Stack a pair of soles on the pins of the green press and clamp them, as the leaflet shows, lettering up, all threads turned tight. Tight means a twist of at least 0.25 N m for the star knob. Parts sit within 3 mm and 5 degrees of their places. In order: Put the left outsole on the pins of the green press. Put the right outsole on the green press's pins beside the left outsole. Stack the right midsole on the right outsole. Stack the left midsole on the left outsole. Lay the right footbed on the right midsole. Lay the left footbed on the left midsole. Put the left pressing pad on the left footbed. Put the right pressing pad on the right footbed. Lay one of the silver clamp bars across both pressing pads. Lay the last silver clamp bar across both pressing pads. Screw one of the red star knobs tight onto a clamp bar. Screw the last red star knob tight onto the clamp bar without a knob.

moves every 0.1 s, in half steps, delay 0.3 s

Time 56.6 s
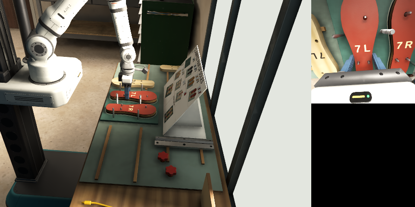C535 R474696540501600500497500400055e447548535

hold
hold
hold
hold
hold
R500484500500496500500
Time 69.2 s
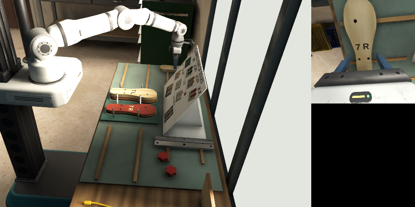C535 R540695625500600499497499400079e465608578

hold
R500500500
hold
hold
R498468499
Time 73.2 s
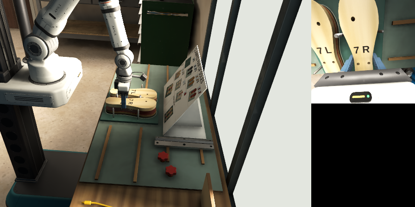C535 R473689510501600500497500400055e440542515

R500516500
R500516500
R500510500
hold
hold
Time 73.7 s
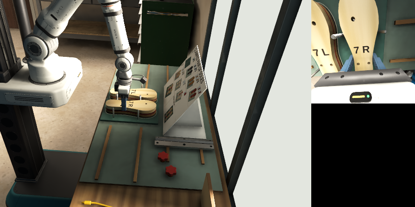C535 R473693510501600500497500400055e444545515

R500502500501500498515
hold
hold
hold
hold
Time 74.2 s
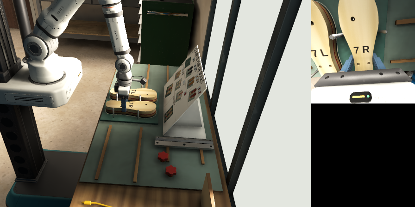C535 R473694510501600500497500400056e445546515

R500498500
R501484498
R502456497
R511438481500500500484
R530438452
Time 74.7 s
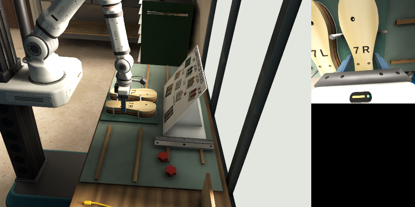C535 R473694510501600500497500400070e445546514

R549456427
R559476412
R562490409
R560498408
R560500408
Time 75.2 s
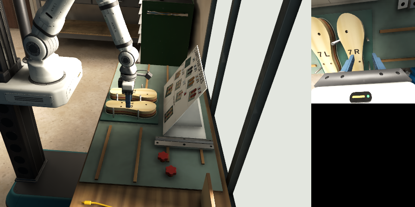C535 R479682501501600500497500400054e436540511

R563500410
R569500412
R575504418
R580506425
R587506432500500500500
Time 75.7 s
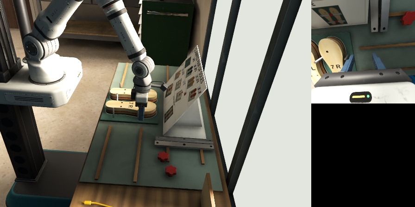C535 R495680475501600500497500400054e442547499

R593506441
R598510451
R603512461
R606512471
R596512481
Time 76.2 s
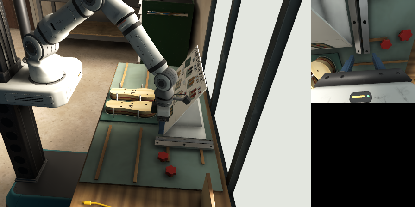C535 R517682457500600501497501400054e452560489

R574510490
R547506497
R522500501
hold
R500498500
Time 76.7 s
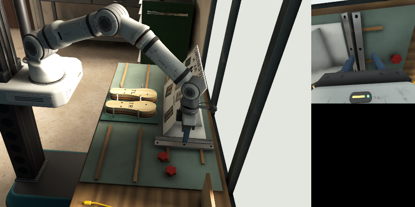C535 R539685451500600500497500400054e464581486

hold
R498512499
R497534498
R494550498
R494552498
R496540499500500497500
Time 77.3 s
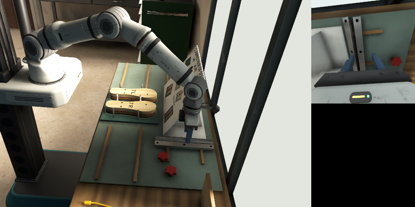C535 R541686451501600500497500400054e466583486

R497522500
R498508499
R500502500
hold
hold
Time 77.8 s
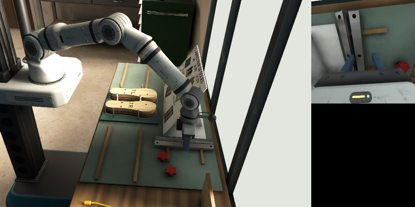C535 R540696451502600500497500400054e467588485

hold
R497504500
R497508500500500503500
R497510500
R500508500
R500506500
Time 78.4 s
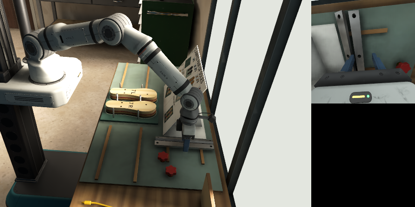C535 R540697451502600500497500400054e467588485

R500506497
R501506496
R499506494
R499506494
R499508494
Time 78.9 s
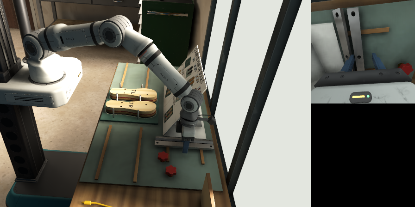C535 R539699451500600500497500400054e468590484

hold
hold
hold
R500500497498498499462
hold
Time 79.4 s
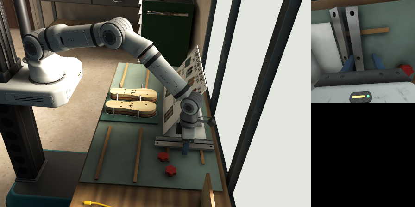C535 R539701450500600501497501400054e468592484

R498500499500500500500
hold
hold
R501498498
hold
hold
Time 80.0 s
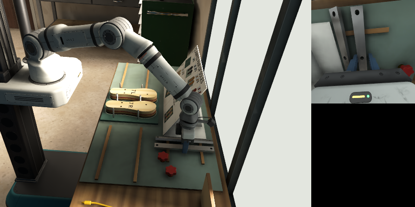C535 R539701450501600500497500400028e468592484

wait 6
R500496500
hold
hold
R499464502
R494432501500498500500
R477406501498494499500
R450406501500488500500
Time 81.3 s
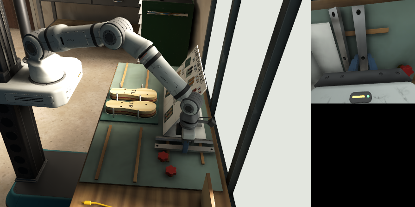C535 R539701450500600500497500400026e468592484

R420424501500482500500
R398450500500480500500
R384478502502478501500
R383490504502480501500
R383496511499480502500
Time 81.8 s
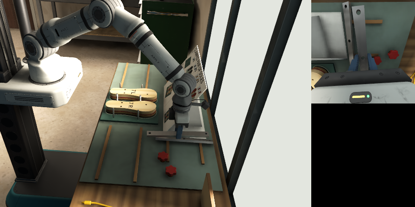C535 R528681450501600500507500400026e460573485

R387496522499478502500
R396496543499476502500
R411498564502472501500
R432498582502456501500
R454498593499440502500
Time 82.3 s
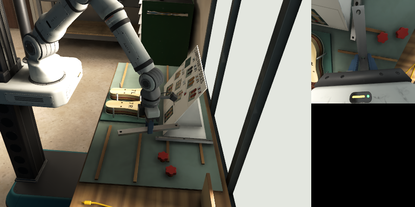C535 R502680453501600500524500403026e445554487

R473498601499432502500
R487498609500434500500
R498498615500438500500
R505498615500442500500
R509498616502444501500
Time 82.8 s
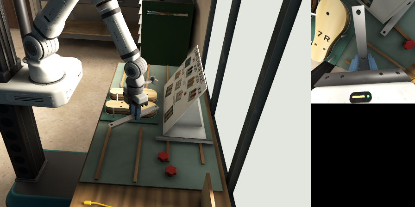C535 R487680473500600499562499422026e438545497

R512498615502446501500
R512498615500446500500
R512498613500448500500
R510504594501456498500
R510510572503466500500
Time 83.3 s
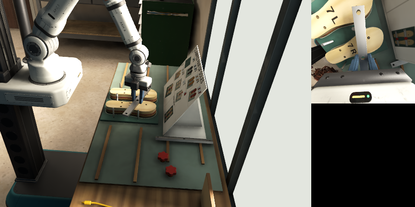C535 R488680506500600499595500468026e439542513

R506510539502482501500
R504506515
hold
hold
hold
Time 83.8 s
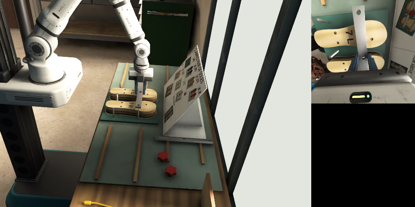C535 R491683524500600500600500497026e442543524

R501502498
R500506497500500497500
R500510497
R498512499
R500512500
R500514500
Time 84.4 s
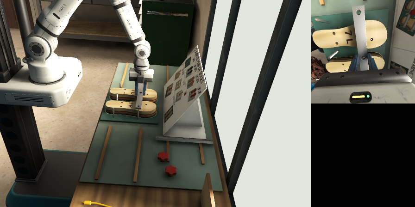C535 R491684524500600500600500497026e443544524

R500516500
R500518500
R500512500
hold
hold
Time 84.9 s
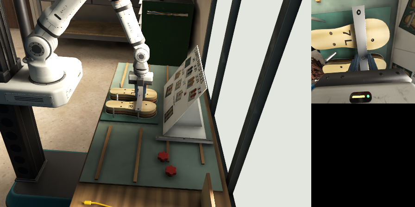C535 R491688524501600500600499497026e446547524

hold
hold
R500498500
hold
hold
R500502500500500500515
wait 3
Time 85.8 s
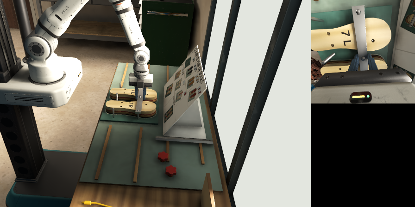C535 R491690524501600500600499497026e448548524

R498500499
hold
R501484496500502500500
R503458490500506500500
R506446465500518500529
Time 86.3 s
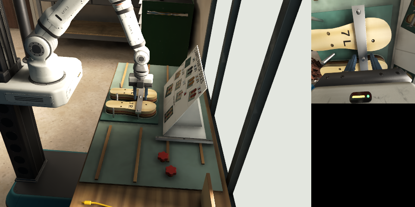C535 R491690524501600500600499497041e448548524

R515458429500540500500
R522476402500556500500
R525488392500560500500
R523496391500556500500
R524500389500554500500
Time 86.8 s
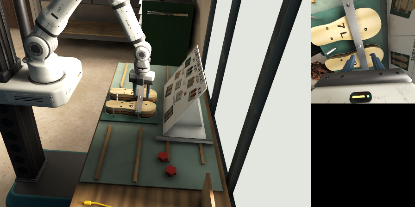C535 R493682514501600500598499478055e443544520

R526500387499554502500
R527500389499556502500
R532500392500558500500
R540502395500562500500
R552504402498564499500
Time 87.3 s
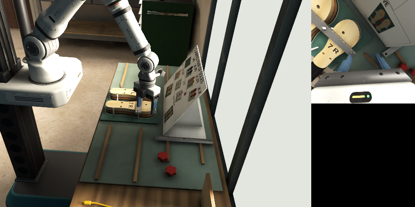C535 R499680485500600500575500434070e444547505

R563506410498568499500
R577510422500562500500
R588512433500546500500
R600514452500532500500
R607514469498526499500
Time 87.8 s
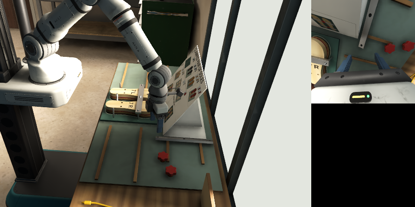C535 R511682460500600500527500404070e449557491

R597514487498522499500
R577512497498516499500
R549506501500510500500
R523502502
hold
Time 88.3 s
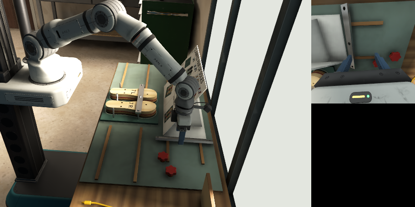C535 R535685450500600500501500400070e462577485

hold
hold
R500524503498502499500
R499548504
R500556507
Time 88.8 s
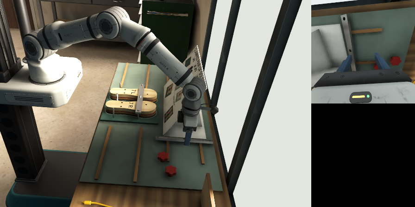C535 R539686450500600500498500400070e465583485

R499544504
R499530504
R499520502
R500514497
R499510492
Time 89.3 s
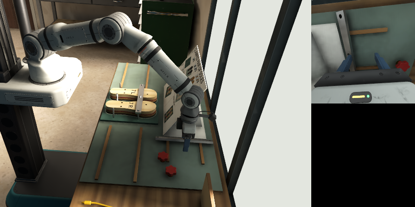C535 R539696451500600500497500400070e467588485

R499510484
R500510480
R499506477
R497506473
R497506473
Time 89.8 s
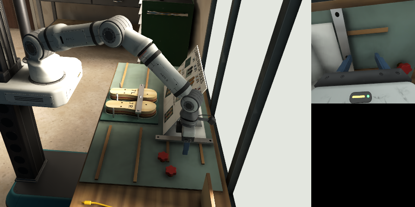C535 R539699450500600500497500400070e468590484

R497506473
R500506473
R499504474498500499486
R500496480
R498484489
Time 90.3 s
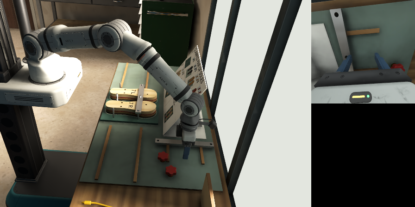C535 R539699444500600501497501400070e467593481

R499462514
R500448537499500502500
R499452552
R499468552
R500484534
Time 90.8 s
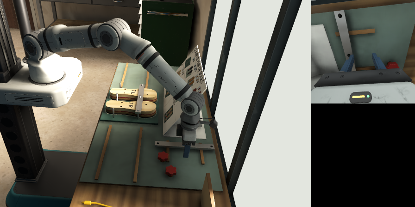C535 R539694443501600500497500400056e466591480

hold
hold
hold
R503516500
R506534499500498497500
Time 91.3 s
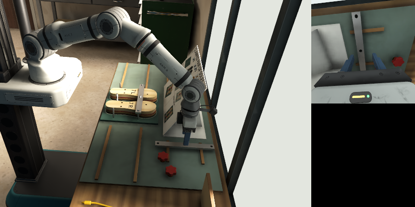C535 R539689451500600500497500400056e465583486

R506546499
R503542500
R500536500
R500532500500500500461
R500520500
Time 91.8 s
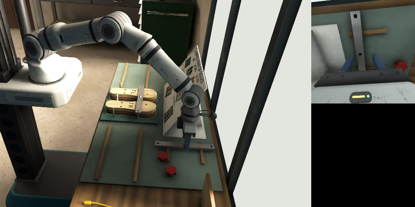C535 R540695451501600500497500400056e467587485

hold
R500500500
hold
hold
hold
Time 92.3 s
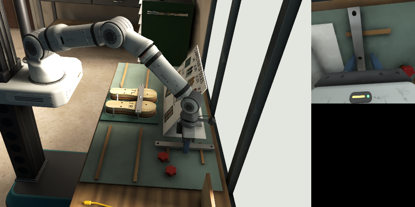C535 R540701451501600500497500400045e468591485

hold
R498470499
R496440499
R480410500
R456404502
R430420501
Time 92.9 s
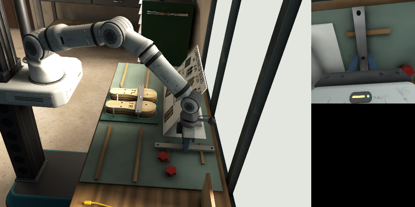C535 R540700451501600500497500400026e468590485

R407446501
R392474502
R388488504
R388496517
R392498530
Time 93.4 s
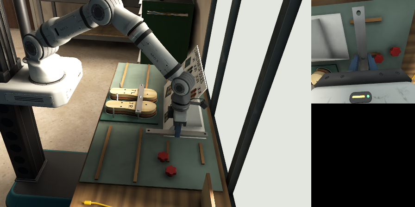C535 R528681451502600500498500400026e457569486

R400498545500496500500
R410498555502490501500
R424498563500468503500
R434498566499446502500
R442498572500434500500
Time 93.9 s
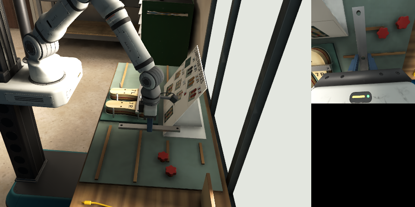C535 R500680457502600500498500400026e444552489

R444498580500432500500
R447498590499432502500
R450498595499432502500
R452498599500434500500
R454498600500436500500
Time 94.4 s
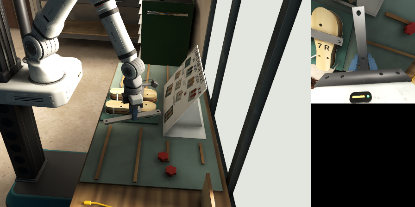C535 R484680475502600500542499409026e436543498

R454498603500438500500
R454498603500438500500
R454500603500438500500
R458500598500438500500
R464506583502448501500
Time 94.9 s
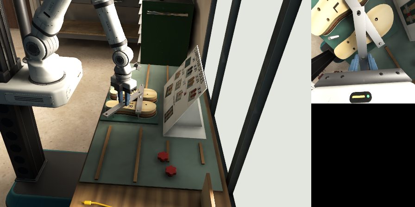C535 R472681501502600499585498448026e432537511

R473510560502462501500
R486510532500480500500
R496506512
hold
hold
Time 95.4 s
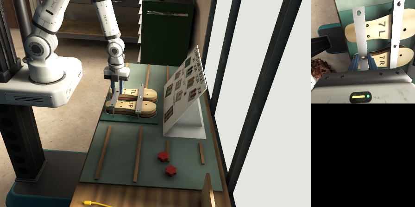C535 R463682523501600500600499494026e430535524

hold
hold
R500500503500500503500
R500504503
R500508503
R500510500
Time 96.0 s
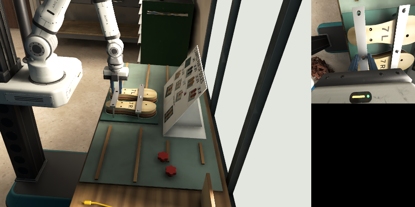C535 R462683525502600500600498497026e431536525

R500512500
R500514500
R500518500
R500518500
R500512500
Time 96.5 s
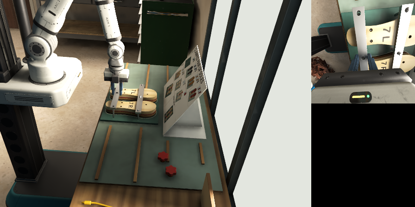C535 R462686525500600500600500497026e435538525

hold
hold
R500504500500500500515
hold
hold
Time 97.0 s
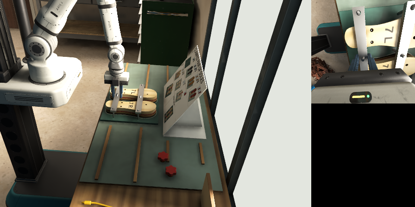C535 R462690525500600500600500497026e438541525

hold
hold
hold
R502486497
R506460492
R518448471500502500523
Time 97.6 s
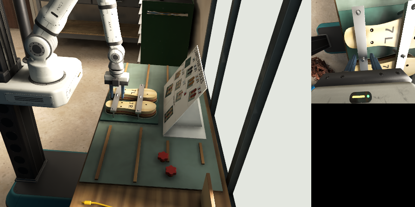C535 R462690525500600500600500497041e439541525

R535458442
R553480417500502500500
R562494409500502500500
R560500408500502500500
R561502406500502500500
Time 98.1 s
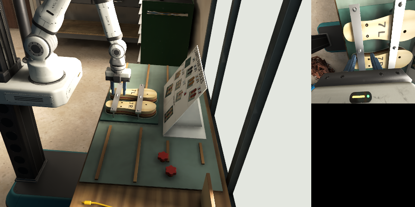C535 R466682520500600500600500496048e432537521

R561504406498504499500
R560504408
R560504408
R560502408500502500500
R561504406
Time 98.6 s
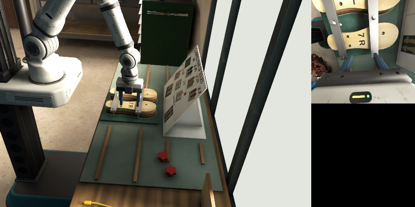C535 R481682495500600501600500494064e437541508

R560504408500502500500
R560504408498502499500
R560502408498504499500
R560502408
R560504408500502500500
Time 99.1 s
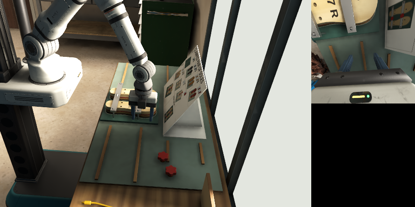C535 R496683471500600501600500492064e444550495

R559504409500502500500
R558504414
R548502428498502499500
R532502449
R518500471
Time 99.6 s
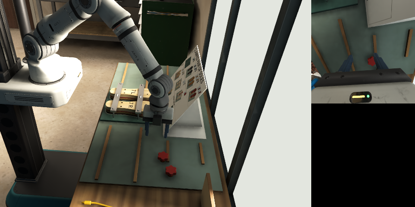C535 R511684447500600501599500490064e451563483

hold
hold
hold
hold
R497522498
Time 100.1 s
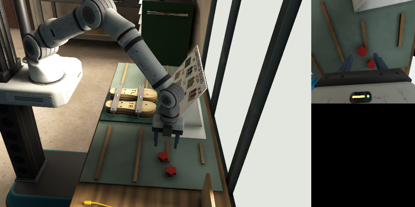C535 R518684436500600500599500489064e454572477

R494546495
R491558496
R492552497
R494544498
R498540499500500500467
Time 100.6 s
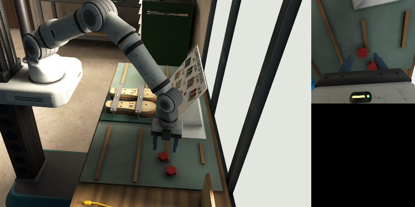C535 R517690435500600500599500489064e455574476

R501524498
R500510500
R500500500
hold
hold
